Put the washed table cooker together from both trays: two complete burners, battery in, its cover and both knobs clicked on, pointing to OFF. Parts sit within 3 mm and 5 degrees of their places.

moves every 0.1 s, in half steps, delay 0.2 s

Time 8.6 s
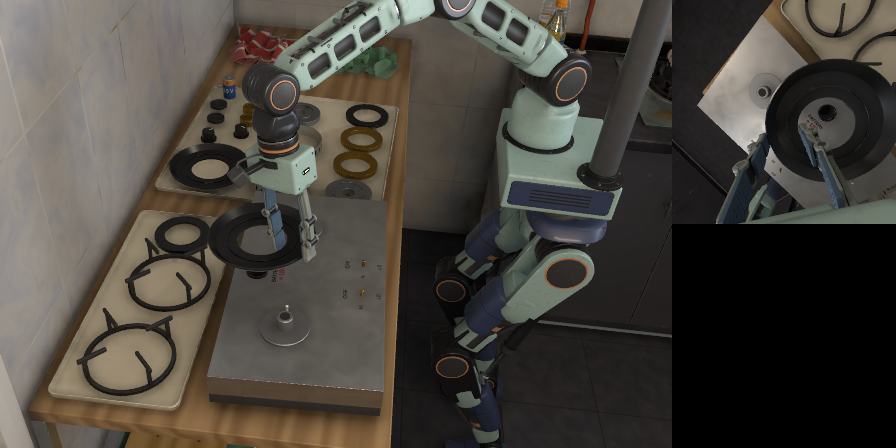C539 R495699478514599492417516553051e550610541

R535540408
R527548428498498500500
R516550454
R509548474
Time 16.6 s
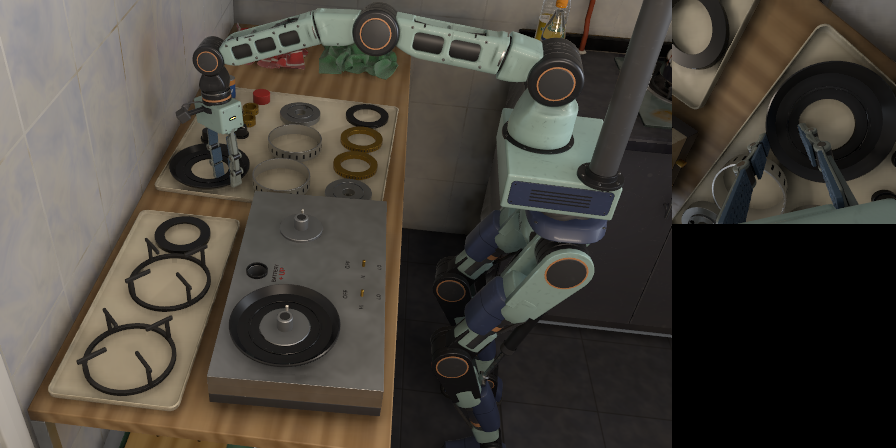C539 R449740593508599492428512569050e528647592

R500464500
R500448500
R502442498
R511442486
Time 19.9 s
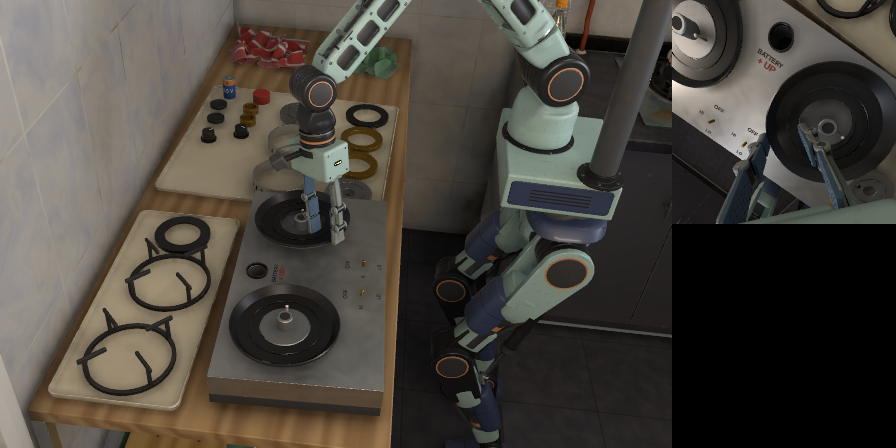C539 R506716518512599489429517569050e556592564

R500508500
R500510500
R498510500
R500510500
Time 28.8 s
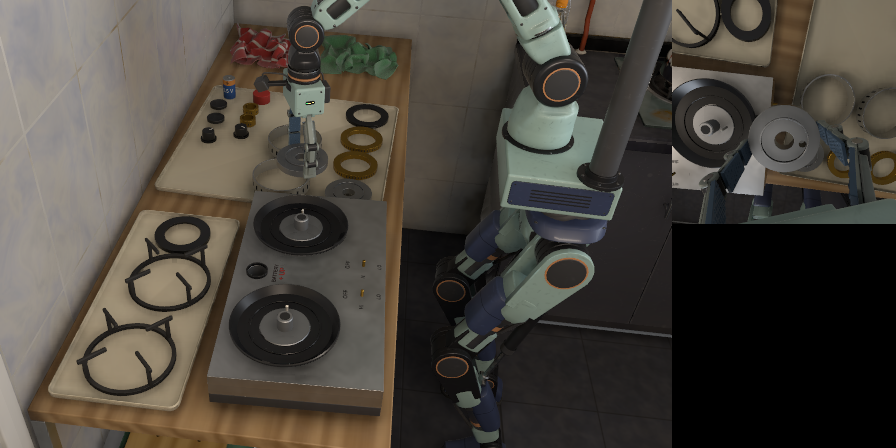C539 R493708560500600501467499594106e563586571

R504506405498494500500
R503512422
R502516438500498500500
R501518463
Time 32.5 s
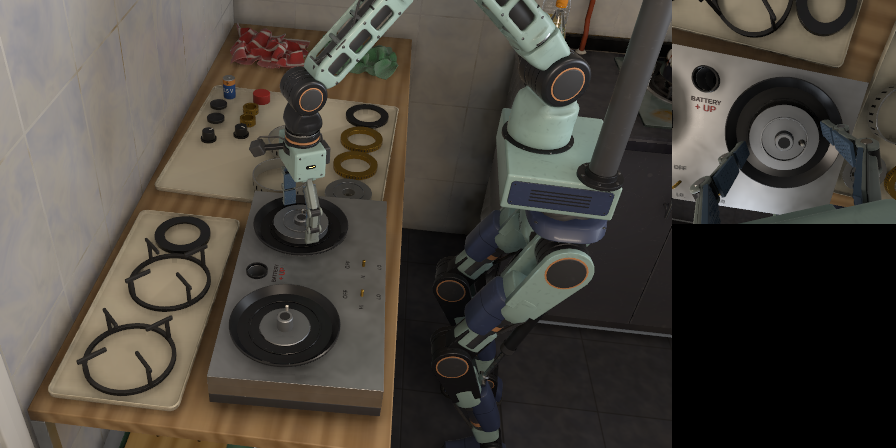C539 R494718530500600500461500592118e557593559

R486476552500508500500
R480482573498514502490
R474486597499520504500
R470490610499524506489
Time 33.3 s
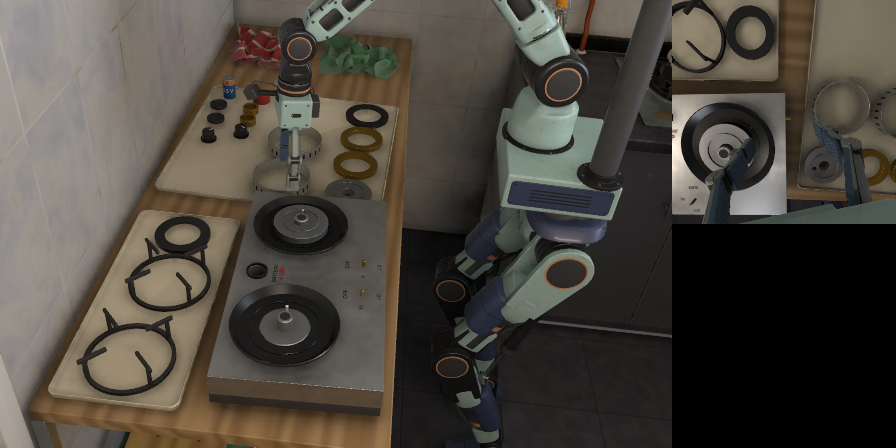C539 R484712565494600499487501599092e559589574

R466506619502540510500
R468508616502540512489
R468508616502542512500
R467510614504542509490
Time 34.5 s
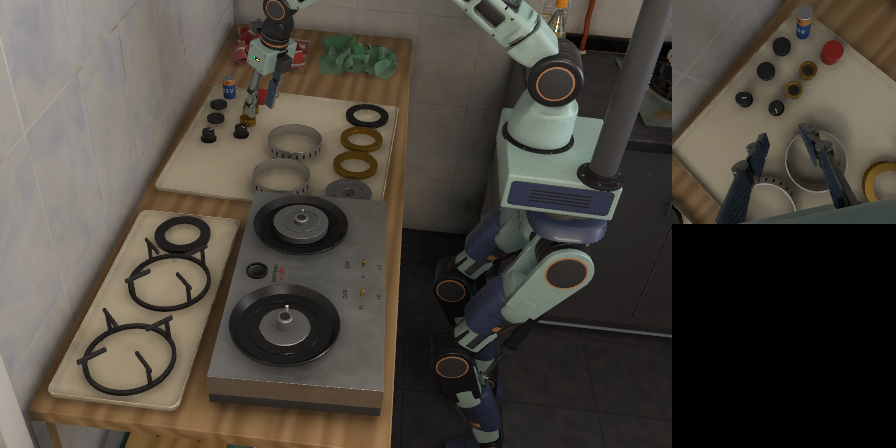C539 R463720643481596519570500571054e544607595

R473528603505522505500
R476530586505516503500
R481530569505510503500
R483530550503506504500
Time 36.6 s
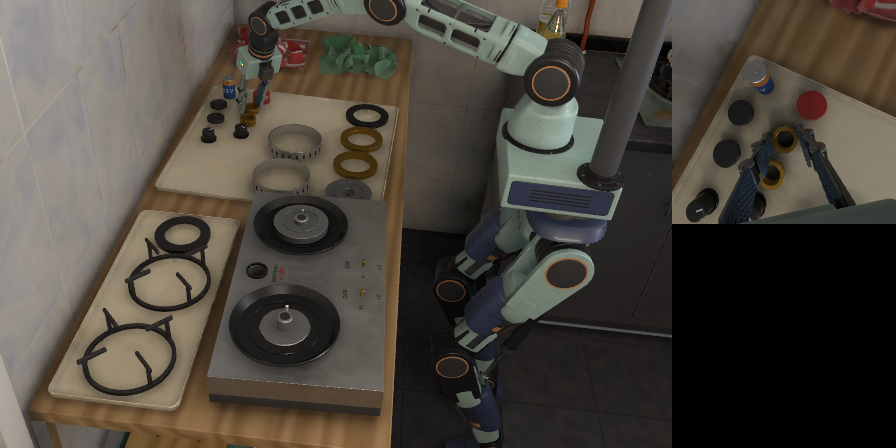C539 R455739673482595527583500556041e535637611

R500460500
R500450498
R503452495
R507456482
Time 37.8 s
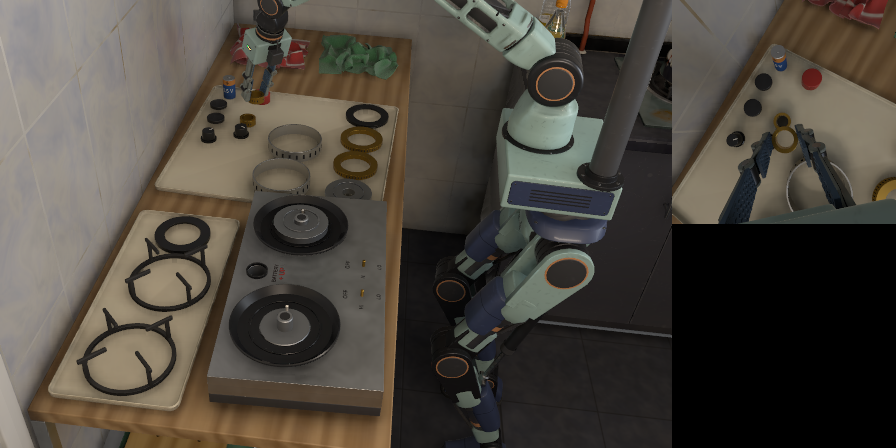C539 R462716646479594526578500563041e545604589

R533478386498484498500
R533480386500482498500
R532482384500482498500
R532484384500482498500
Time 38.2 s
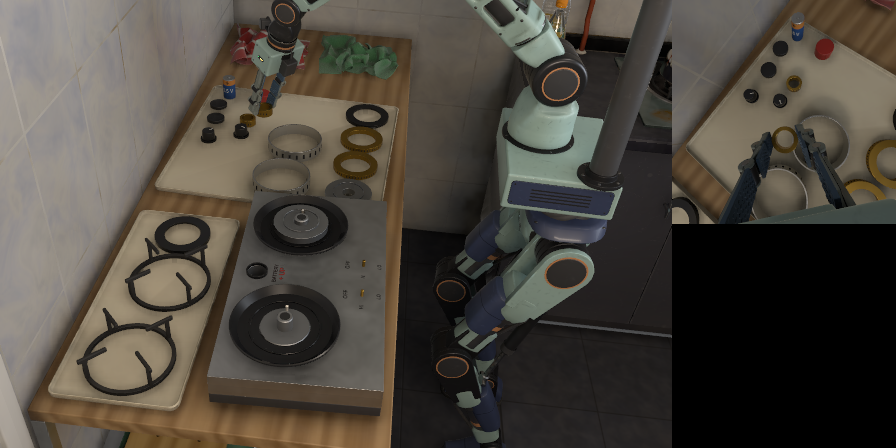C539 R469711621476594523569500572041e554593576

R532484384500480498500
R531486386498482500500
R531488386498482500500
R533488386500482498500
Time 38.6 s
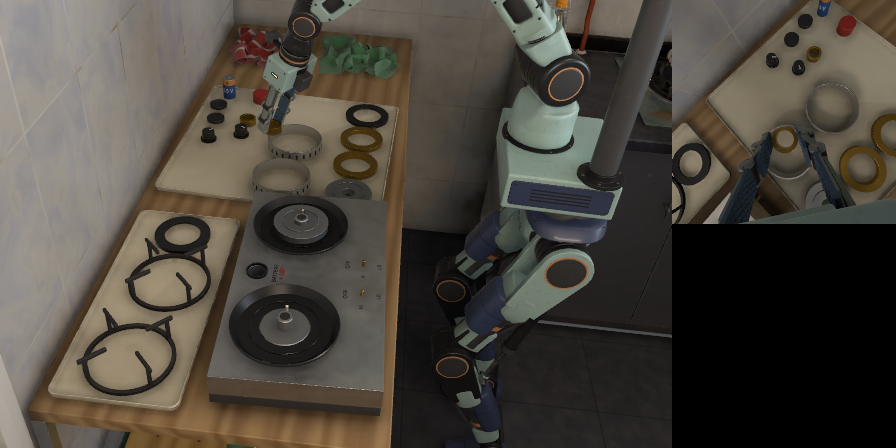C539 R476707596473594519558500582041e564586566

R532490384500482498500
R532492384500484498500
R533494386500486498500
R533498386500486500500
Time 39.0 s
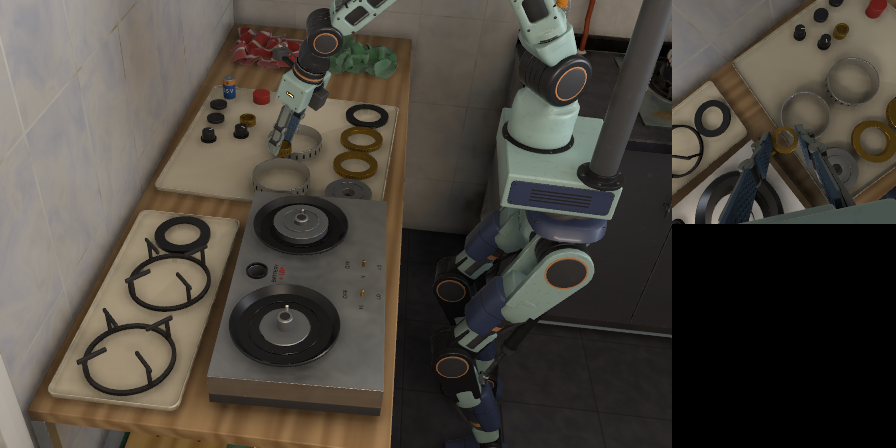C539 R483705570471594515546500589041e573582557

R531500386498486500500
R529504397498490500500
R525508410498492498500
R519514429
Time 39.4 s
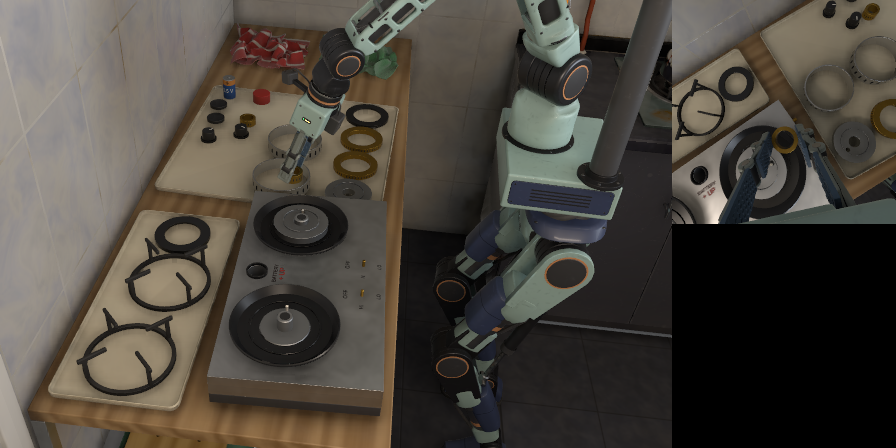C539 R490704545470594512537500593041e578582549

R516516444500498500500
R510518466
R505518483
R501512494
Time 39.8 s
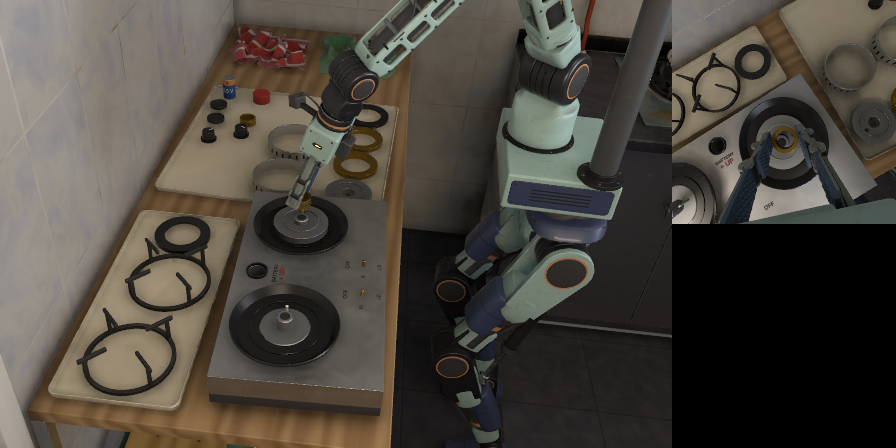C539 R494708531469594512534499594041e579584543

hold
hold
hold
R500502502
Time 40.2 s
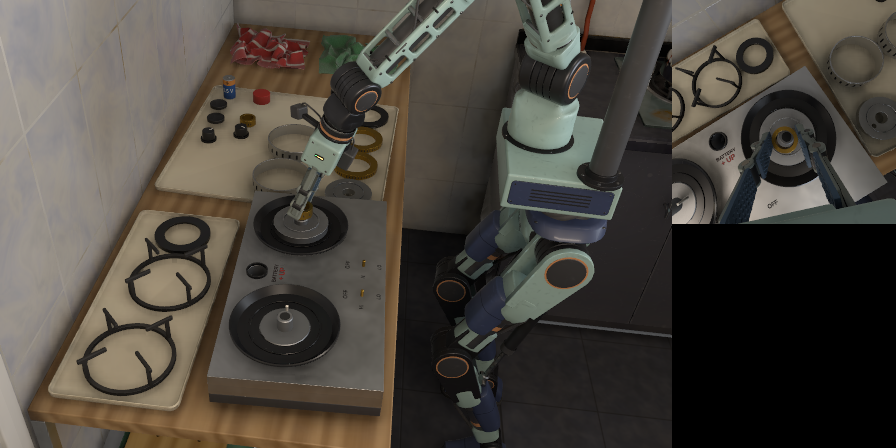C539 R494710529469595511534500594041e578585542

R498506502
R498508502
R500508502
R500508502
R500510500
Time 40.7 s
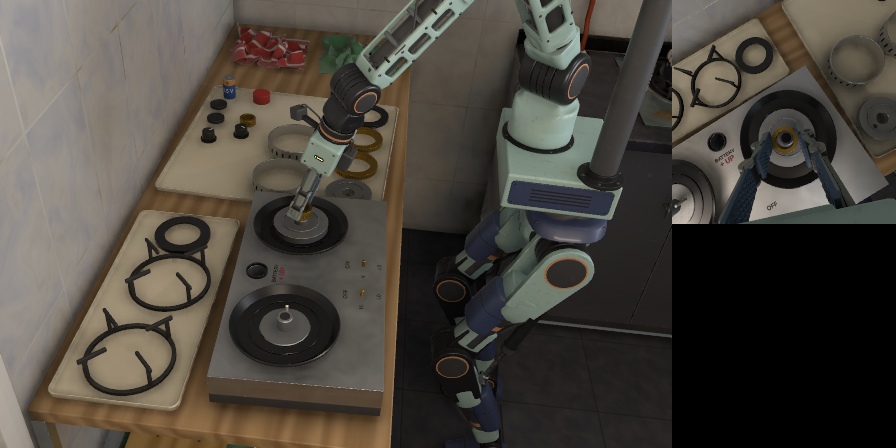C539 R494711530469595511534500594041e578585541

R500510500
R500510500
R500510500
R500510500
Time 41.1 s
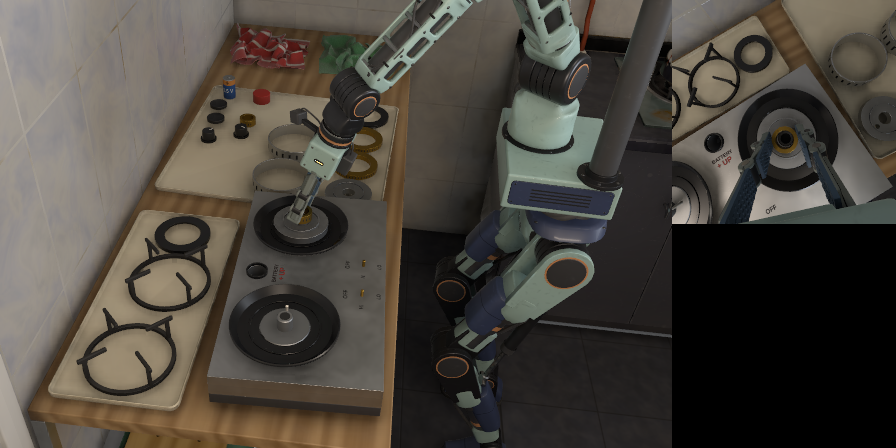C539 R494713530469595511534500594041e577586541

R500506500
hold
hold
R500500500500500500510
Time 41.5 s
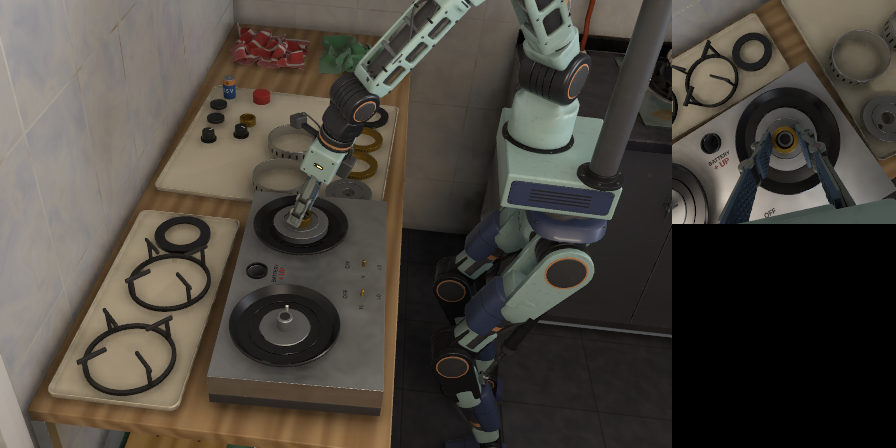C539 R494715530469595511534500594041e576587540

R500500500500500500509
hold
hold
R500490500
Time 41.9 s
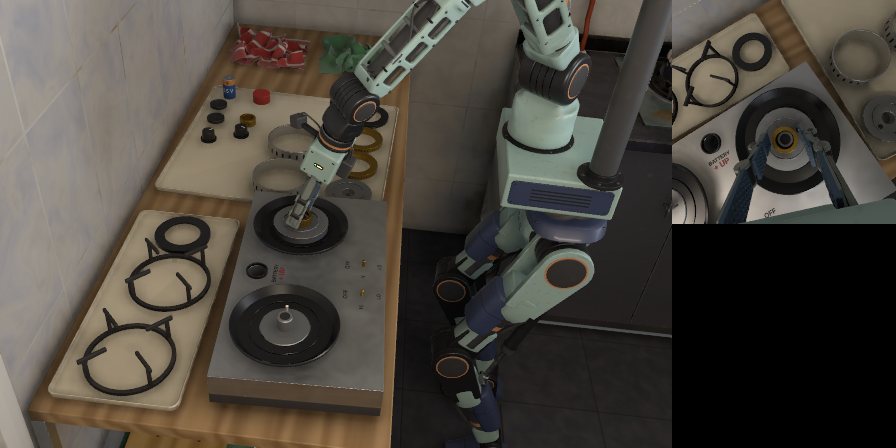C539 R494715530469595511534500594050e576587540

R500472500
R503462504
R507464513500502500500
R514476532500506498511
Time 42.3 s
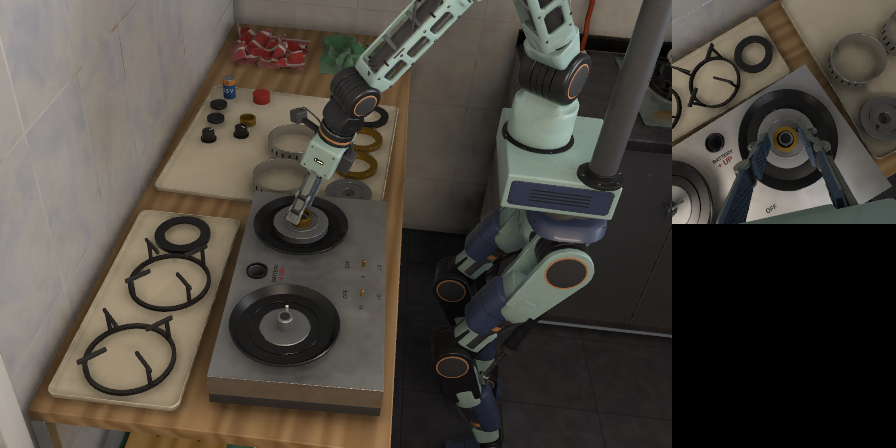C539 R494710530469594511534500594050e578584542

R522486553499512496500
R535498575497522493529
R545508593494532489500
R549520605493540487529
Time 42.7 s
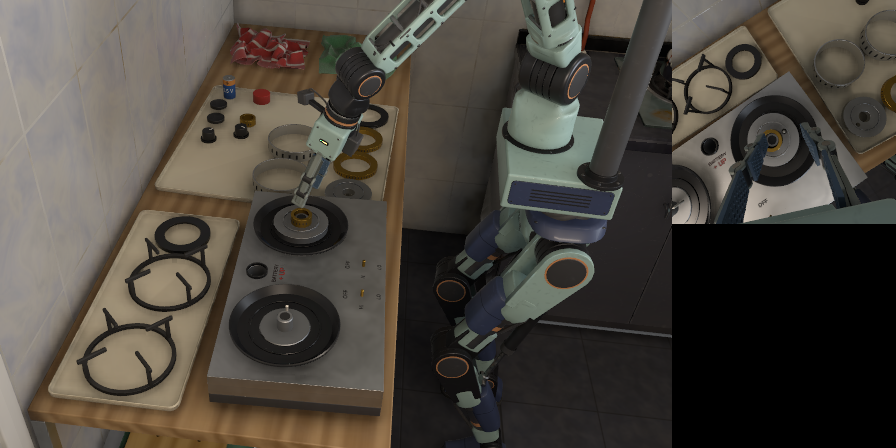C539 R500707541473595513544500590071e582580548

R552532610491546487500
R549544607489548488534
R546552601489546488500
R541560588490542490500
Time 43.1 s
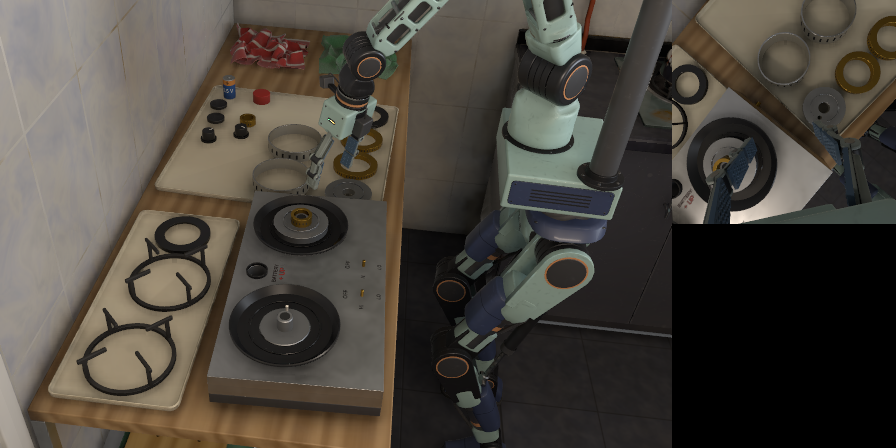C539 R510713564486598513570501571110e579579556

R535566573492534491500
R525564554495524495500
R514558532497516496500
R510548518498510498500
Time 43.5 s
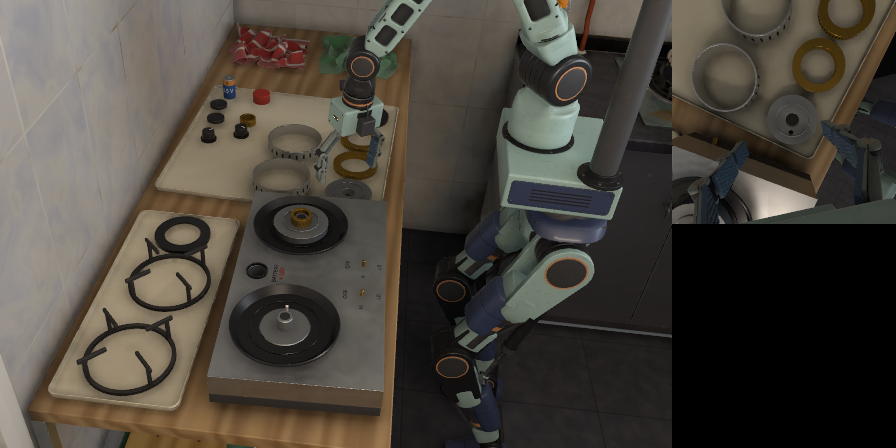C539 R518727580495600508586500551119e569583563

R503534507
R500518502
hold
R500500500
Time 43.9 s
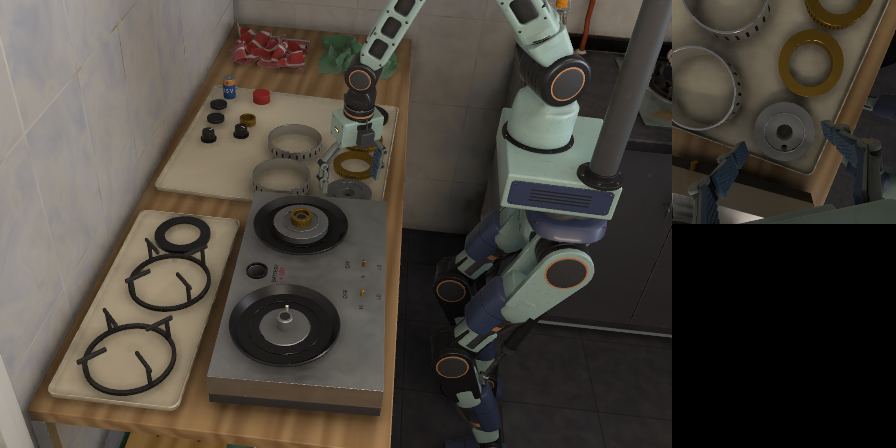C539 R519735583496600507588500547119e562587565

hold
R500500500
R498508502
R499524506
R499532506500498500500
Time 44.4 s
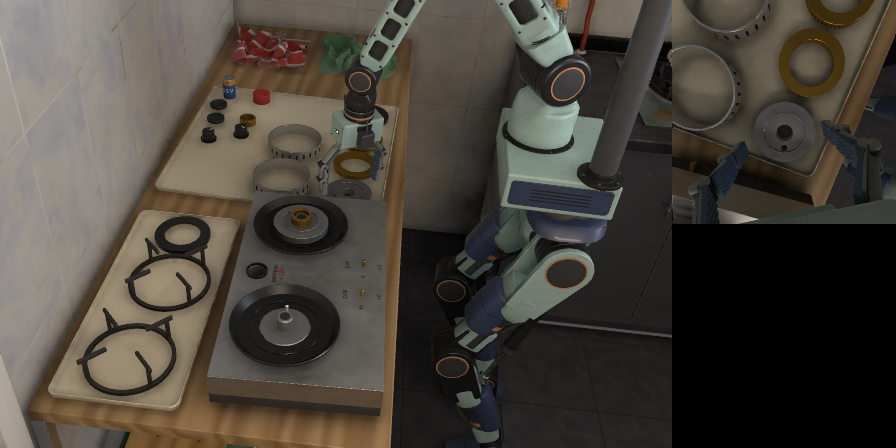C539 R519735583496600508588500547119e562588565

R499530504
R500518502500500500479
R500506500
hold
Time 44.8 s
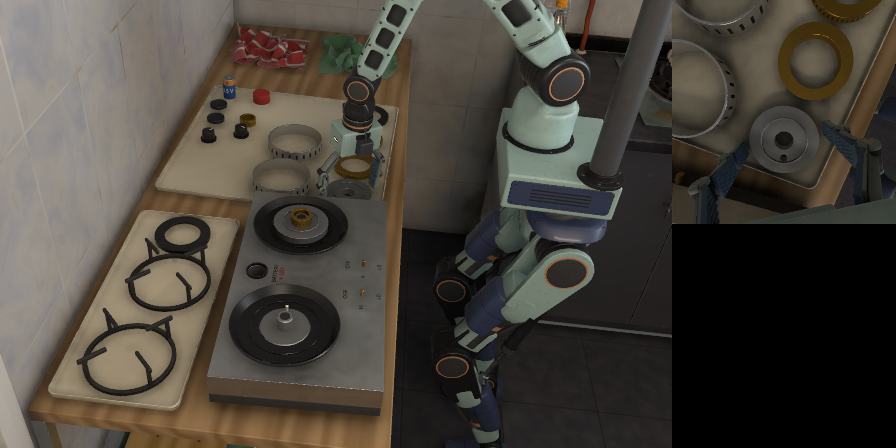C539 R519741584496600508588500547119e557591567

hold
hold
hold
hold
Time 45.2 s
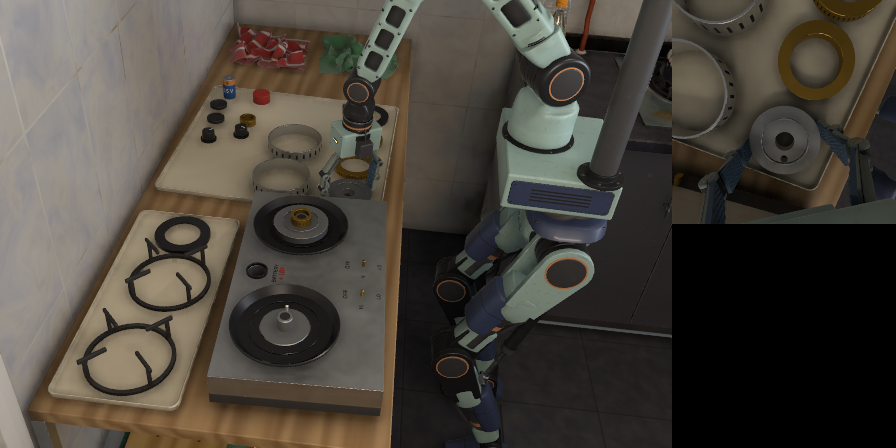C539 R519741584496600508588500547107e557591567

hold
R500490500
R500470500
R500446498
R499430494500498500500
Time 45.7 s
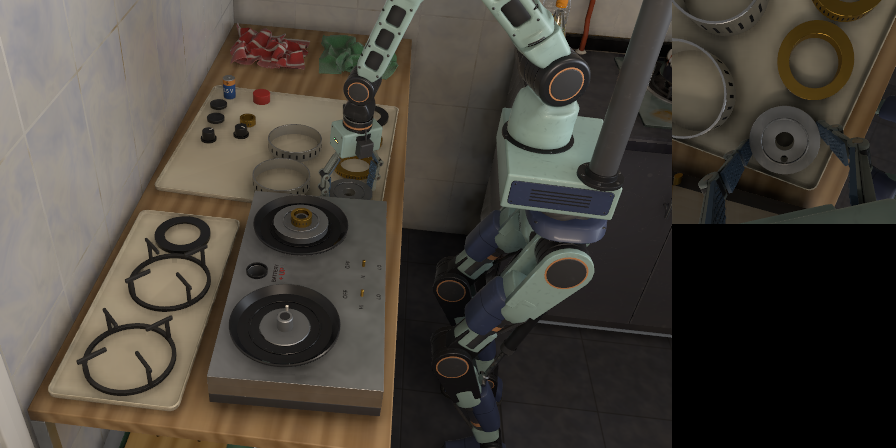C539 R519740584496600508588500547107e559590566

R495426483500490500500
R490426461500476500500
R485432436500460500500
R479440412500446500500
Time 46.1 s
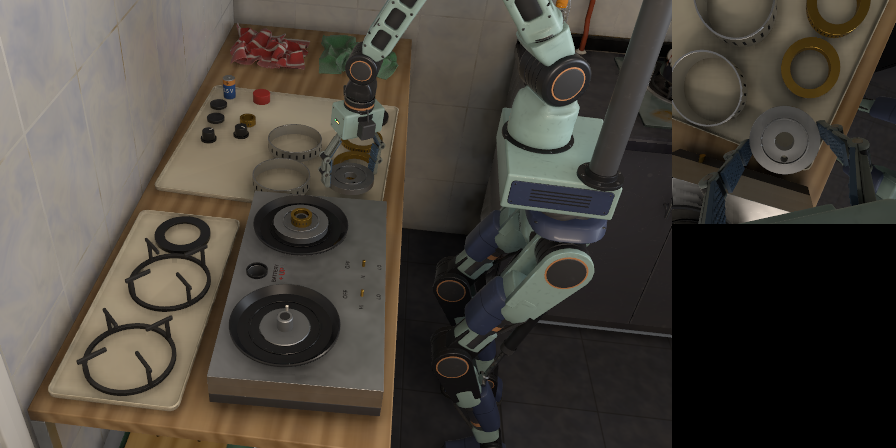C539 R519725581496600507585500552107e571581565

R476450399500436500500
R474458395500428500500
R474466397500424500500
R477474403498426500500
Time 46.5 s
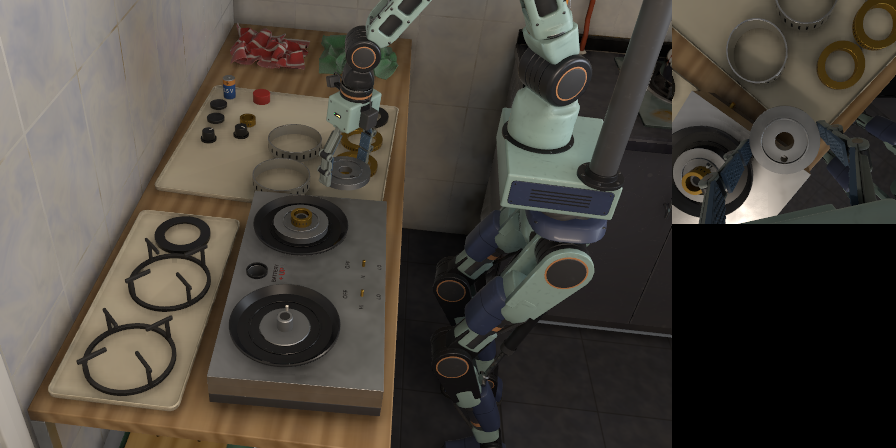C539 R514713561493600505555499583107e579578562

R478480407498426500500
R479484410498426502500
R479486410498424500500
R479486410498424500500
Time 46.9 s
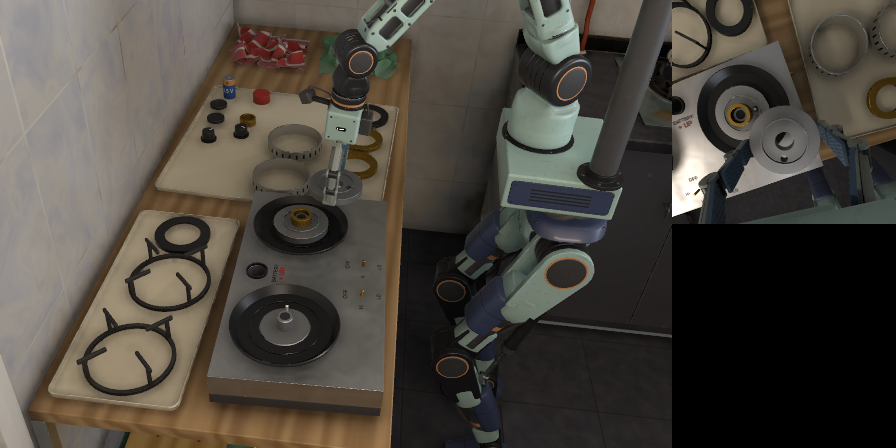C539 R509708540492600501501499600107e577579560

R479488412500428500500
R478490408500424500500
R479494410498426500500
R478494408498426500500
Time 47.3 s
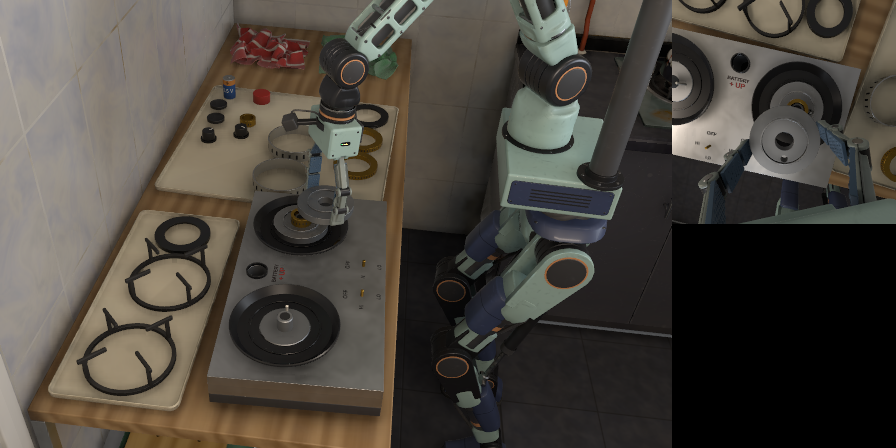C539 R504705520493600496446499584107e570584557

R477496405498426502500
R476500399498426502500
R475502391498426500500
R472504387498430500500
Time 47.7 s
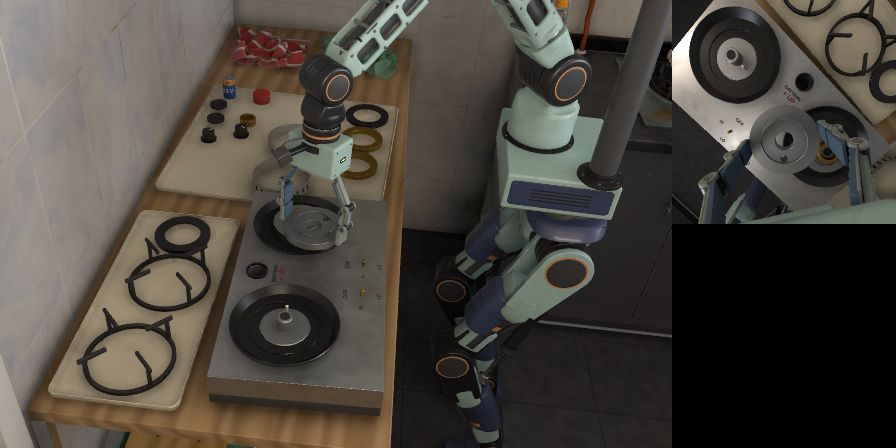C539 R499705500497600493409500541107e560592551

R473510391498438502500
R477514401498450502500
R480516416498464502500
R483520432498478502500
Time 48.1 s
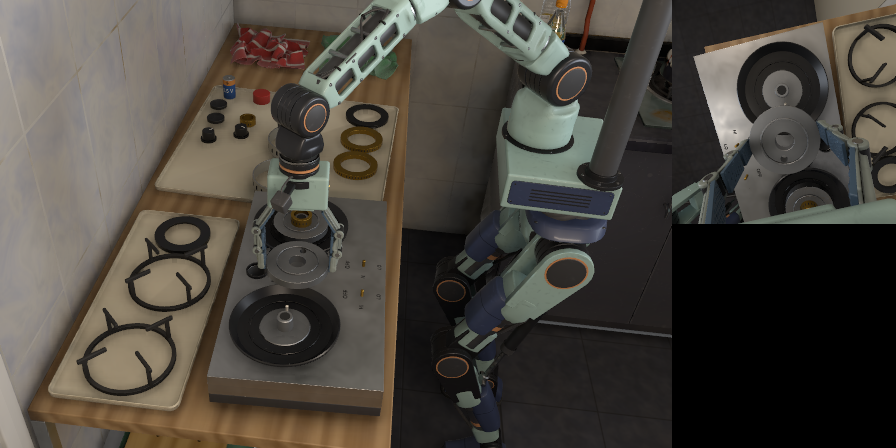C539 R493707476501600492400501492107e550610540

R489522453498490500500
R493520475
R496514491
R498506498498500502500
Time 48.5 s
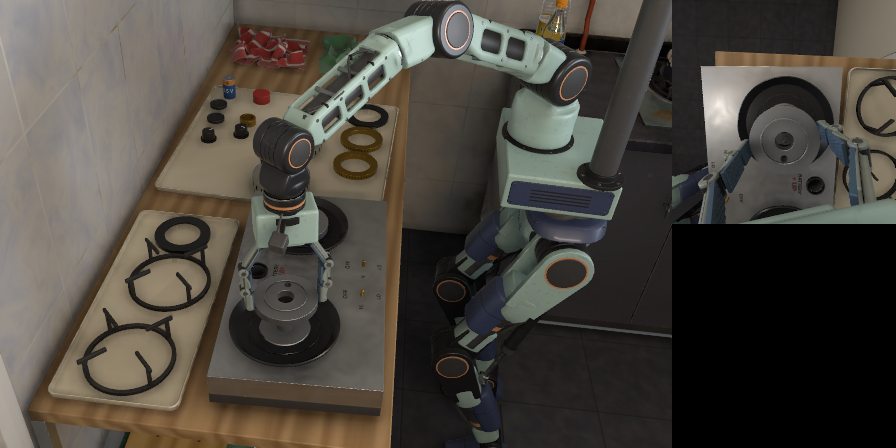C539 R490712463503600492403501477107e547623531

R500500500
R500496500
hold
hold
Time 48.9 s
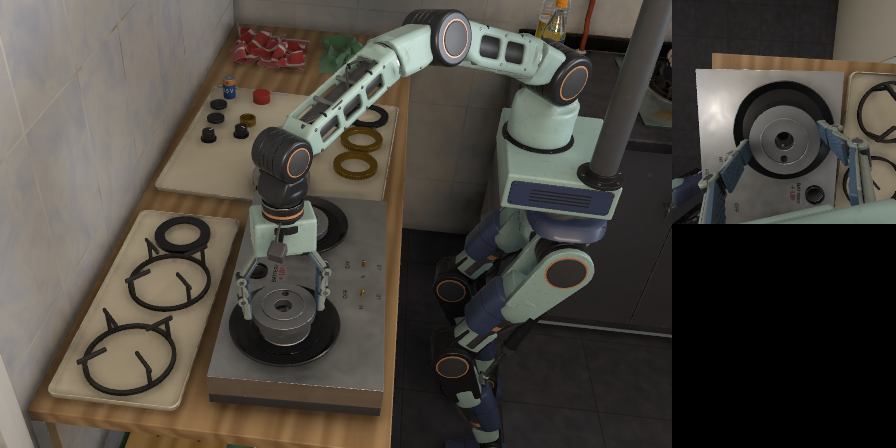C539 R490713462502600491403500477107e547623531

hold
R502500500502500500500
R502502498
R503504495502500500500
R504504497502500500500
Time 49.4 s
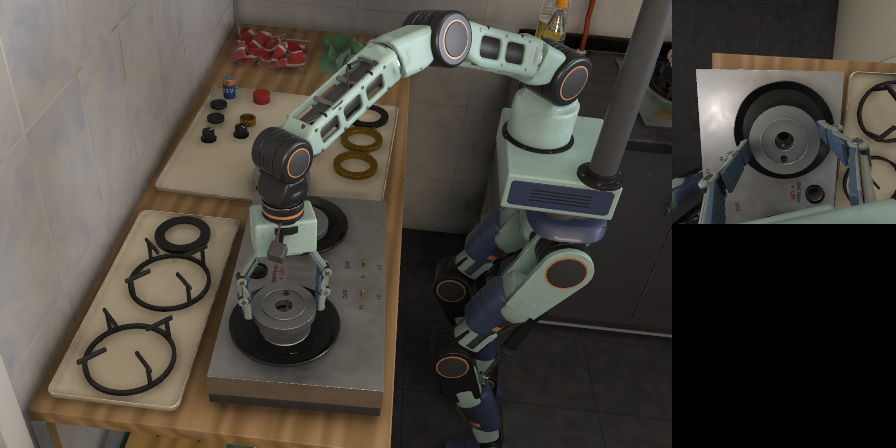C539 R490714462502600492403500477107e548624530

R502504500
R500506500
R500508500
R500508500
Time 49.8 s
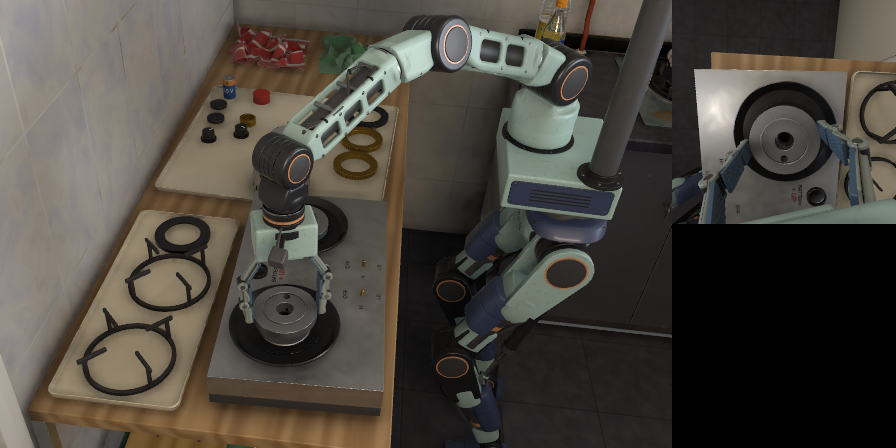C539 R491715462502600493403501477107e548625529

R502508500
R500508500
R500508500
R500508500
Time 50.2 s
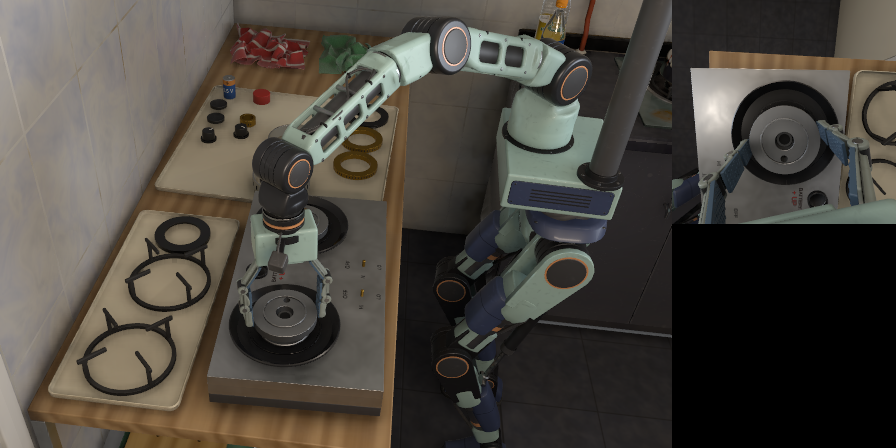C539 R491718462502600493403501477107e547626529

R500508500
R500508500
R500508500
R500508500
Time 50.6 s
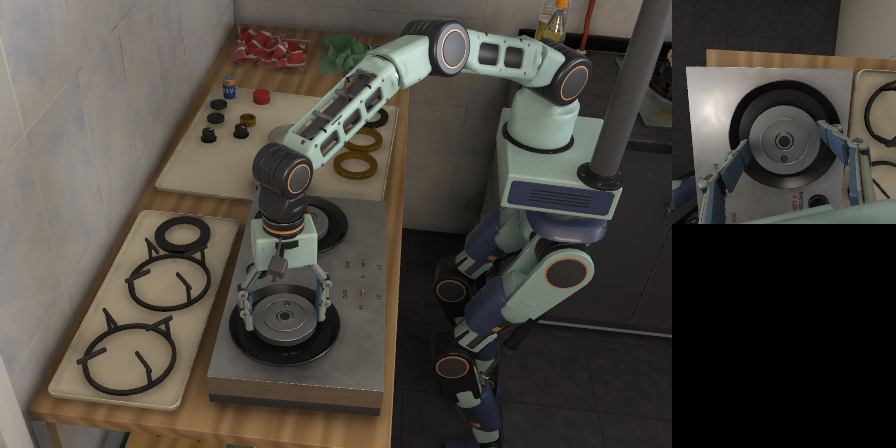C539 R491720462502600493403501477107e547627529

R500508500
R500506500
hold
R500500500
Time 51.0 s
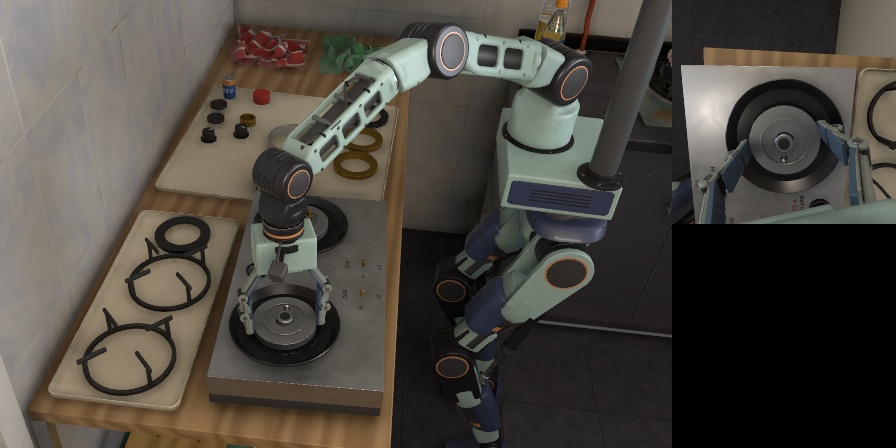C539 R491722462502600493403501477107e547628529

hold
hold
R500502500502500500510
hold
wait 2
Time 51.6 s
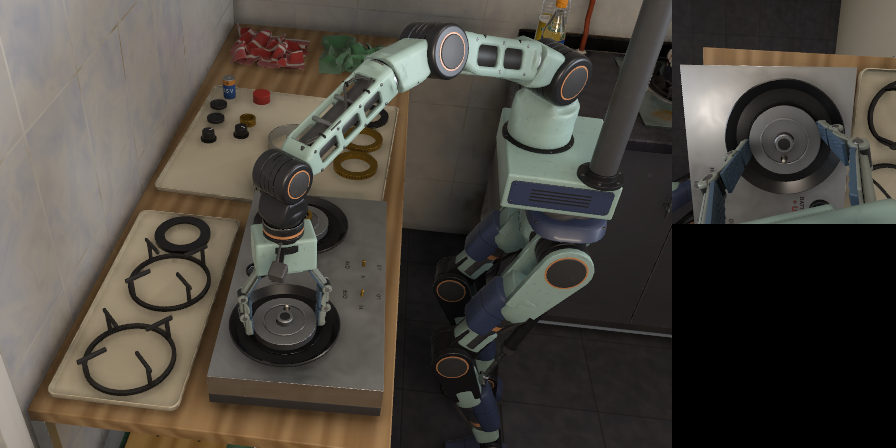C539 R491722462502600494403501477115e547628529

R500490500
R500474500498500500500
R500464508
R498466521
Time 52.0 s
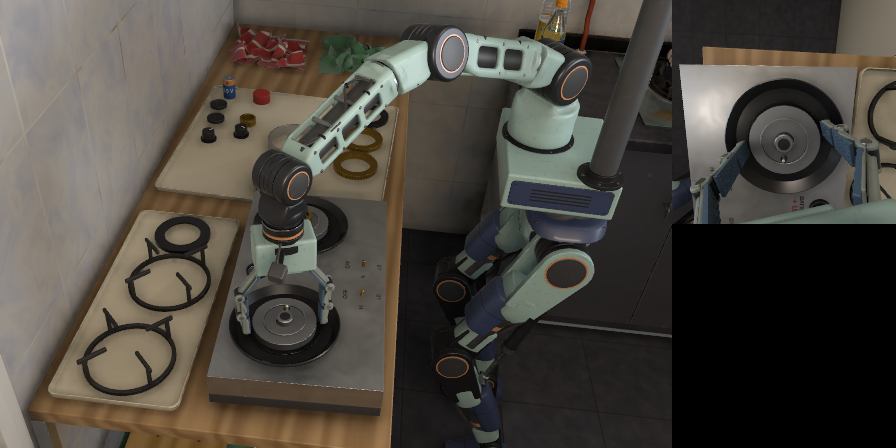C539 R491721461502600494403501477117e547627529

R494474540500502500500
R488478563500506498500
R482480587498510498494
R480484606498514498500
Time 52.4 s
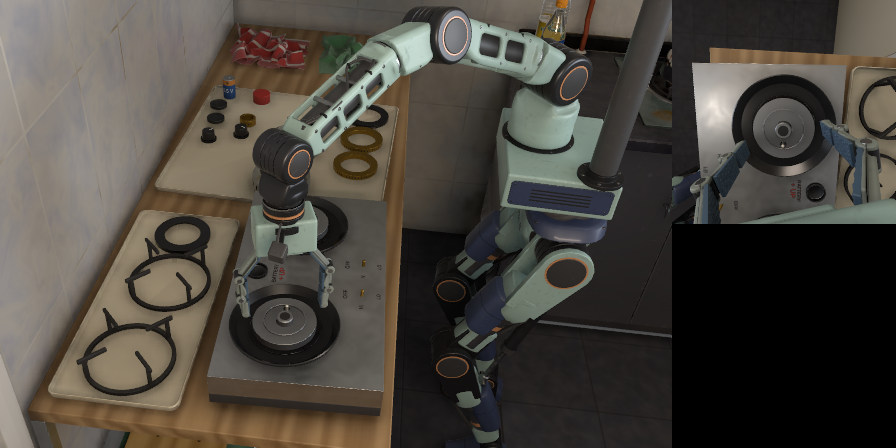C539 R490714468502600493402500478117e547618536

R479488614498518498490
R478490618498520498500
R479492622496520499493e511454567
R479496622496522499500e513460565
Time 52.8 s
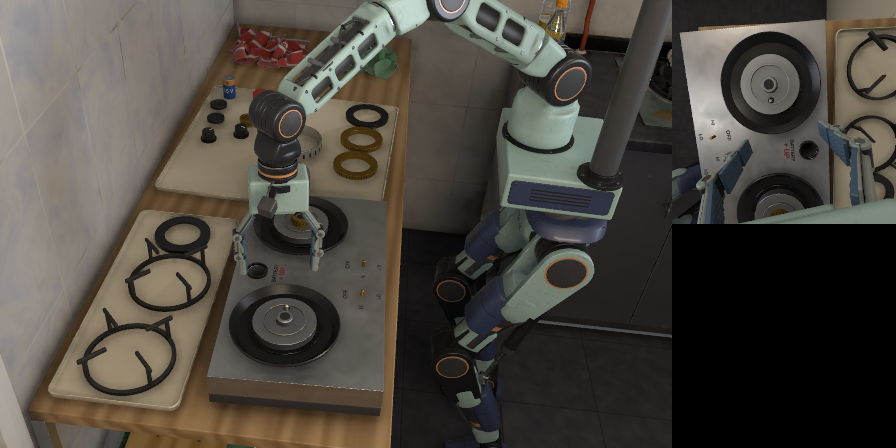C539 R485711491501600490401500490105e547606552

R479498620496524501493e509470566
R476500619496526501500
R478500618496528499493
R477500623496528499500
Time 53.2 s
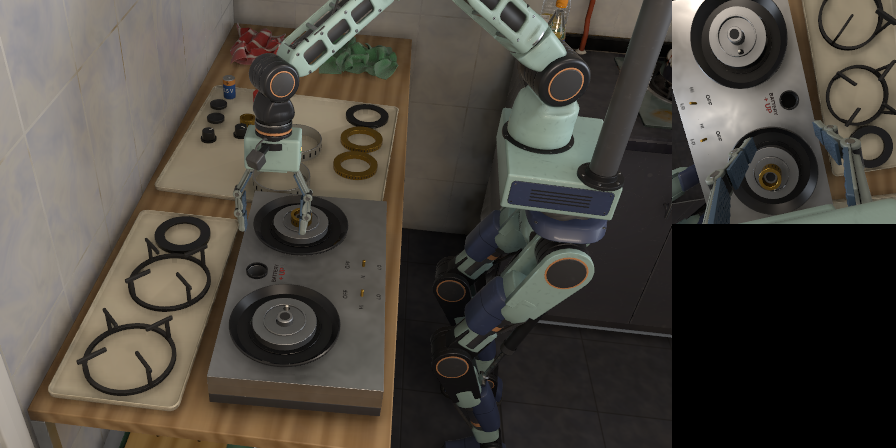C539 R480710518499599486400500507092e550598567

R477502621496528501493
R478504618496528503500
R479506620496530503493
R477506621494530501500
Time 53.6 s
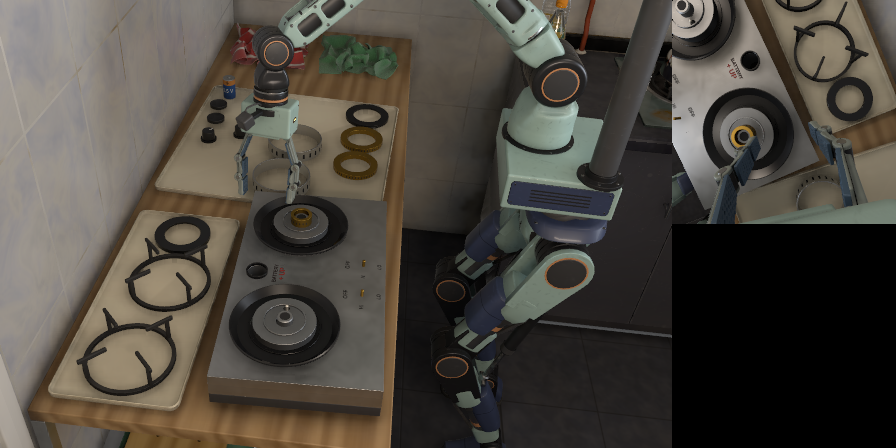C539 R476710544495598483404500528080e552595580

R478506616494530501493
R477508621496530503500
R477510621497530505493
R478510618497528505500
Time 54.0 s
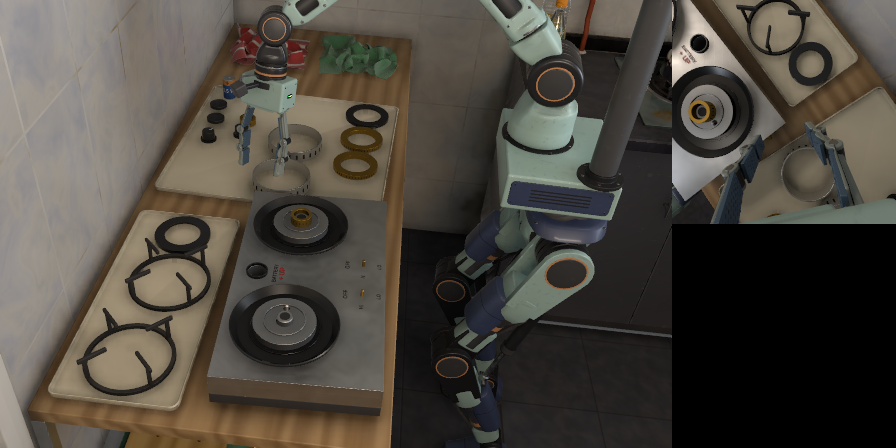C539 R471711571490598481413501550067e553596592

R476510619496528503493
R476512619496528503500
R476514619497526505500
R477516621497526505500
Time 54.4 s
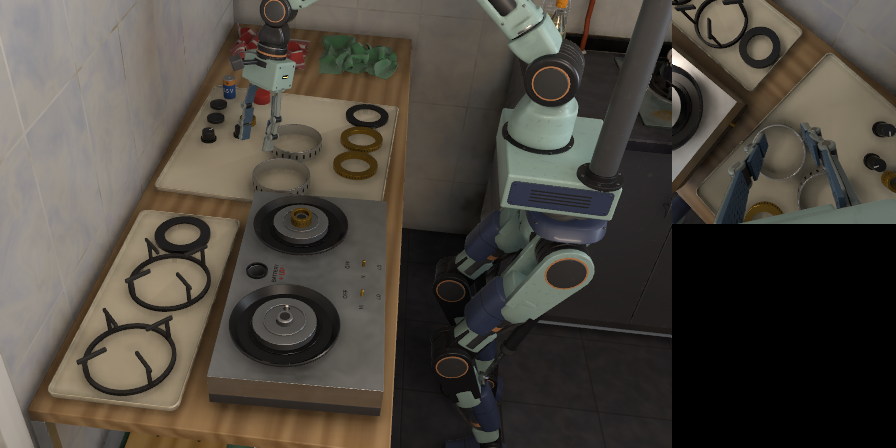C539 R466714597483597480426501567055e552600603

R479518620497524505500
R479520620499522504500
R478522616499520504500
R476526617499518504500
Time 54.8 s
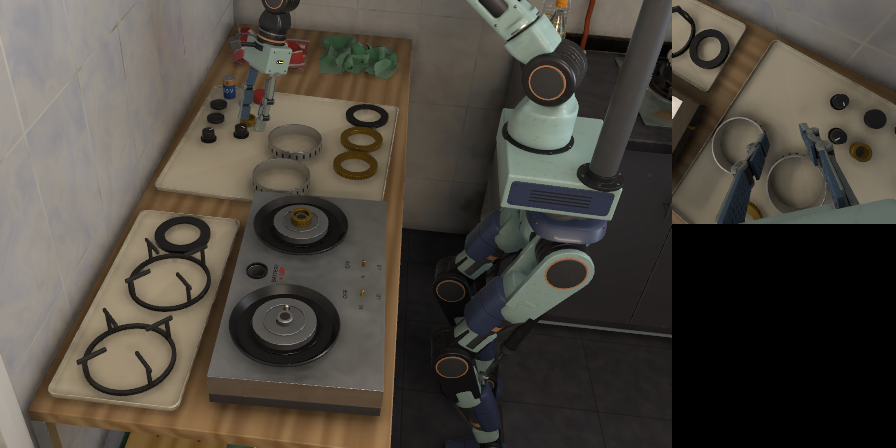C539 R461717623477596481440501580055e551609615

R478530608499516504500
R482530595501512504500
R486532576500508502500
R489536557
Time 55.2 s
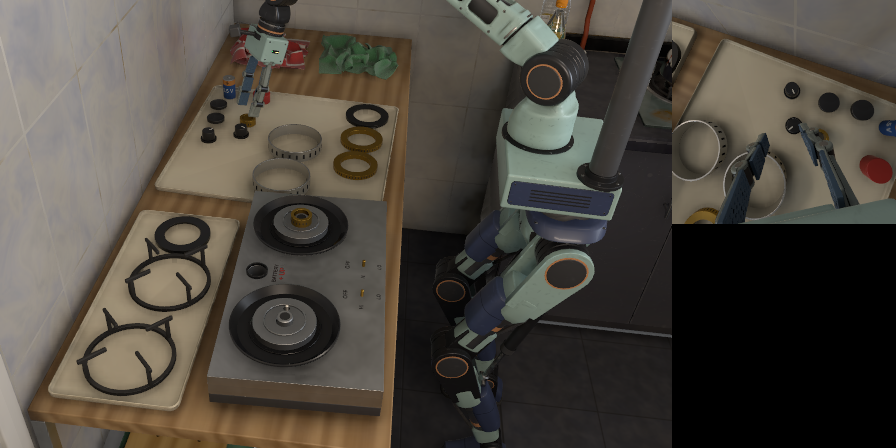C539 R456723648473595484451501587055e548623625

R493534538502502502500
R496526519
R497516507
hold
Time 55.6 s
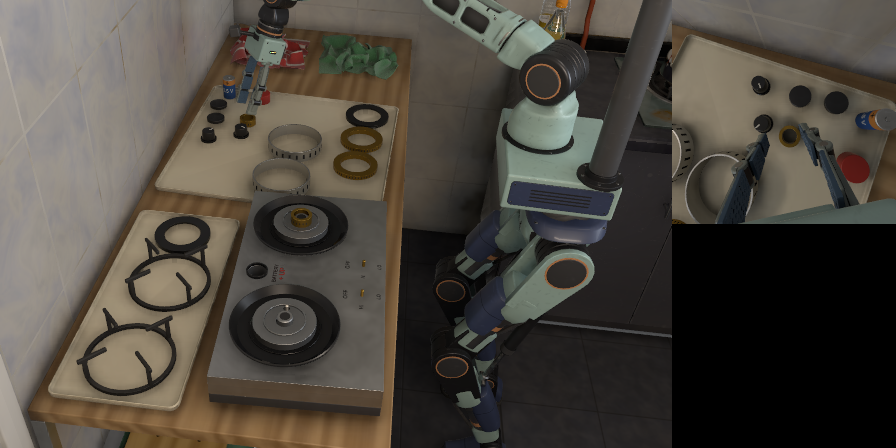C539 R455731659472595484453500588055e546634629

R500502500
hold
hold
R500516498
